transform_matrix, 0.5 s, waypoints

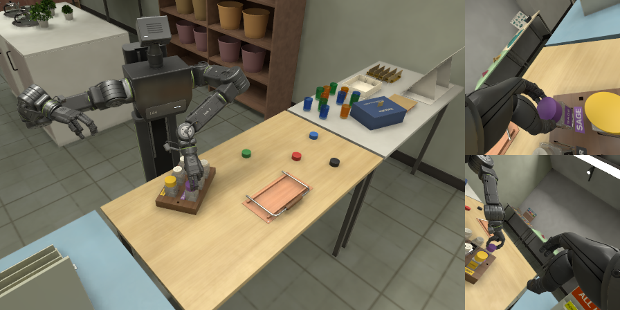R 400 -364 353, 39 32 -87, 67 55 50, 55, tips 12 6 104, 20 73 105, 5 73 105, -8 34 55, -18 33 50. L 536 -62 107, 0 1 -100, -99 14 0, 38, tips 13 -14 104, 20 -66 105, 5 -64 105, -8 -34 49, -18 -34 45. Base. Camera 1409 -393 970, -68 40 -61, 49 87 2
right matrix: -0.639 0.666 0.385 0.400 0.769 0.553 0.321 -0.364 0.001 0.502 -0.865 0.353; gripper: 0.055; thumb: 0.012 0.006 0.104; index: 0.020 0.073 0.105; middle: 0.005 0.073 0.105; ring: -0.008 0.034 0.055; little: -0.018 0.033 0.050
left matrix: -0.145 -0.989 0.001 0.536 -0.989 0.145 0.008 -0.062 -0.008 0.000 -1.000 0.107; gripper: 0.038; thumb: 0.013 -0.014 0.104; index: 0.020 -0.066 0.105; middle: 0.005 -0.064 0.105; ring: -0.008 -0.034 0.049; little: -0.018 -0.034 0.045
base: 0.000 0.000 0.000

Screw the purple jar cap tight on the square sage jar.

right matrix: -0.638 0.668 0.384 0.400 0.770 0.555 0.314 -0.364 -0.003 0.496 -0.869 0.353; gripper: 0.054; middle: 0.005 0.074 0.105; ring: -0.008 0.034 0.054
left matrix: -0.817 -0.577 0.000 0.535 -0.577 0.817 -0.002 -0.064 0.001 -0.002 -1.000 0.101; gripper: 0.022; thumb: 0.014 -0.044 0.096; index: 0.018 -0.049 0.102; middle: 0.005 -0.051 0.101; ring: -0.008 -0.035 0.048; little: -0.018 -0.035 0.044
